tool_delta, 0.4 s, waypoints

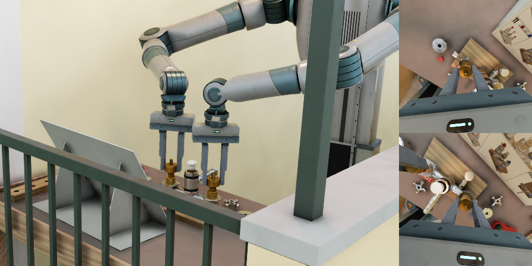R -62 589 1747, 0 100 0, -98 0 17, 38. L 65 589 1639, 0 100 0, -100 0 -9, 39. Base. Camera 701, 1 26 96, 100 -4 0

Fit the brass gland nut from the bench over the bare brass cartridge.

R500500518500500500487 L500500518500501501487 B500500500
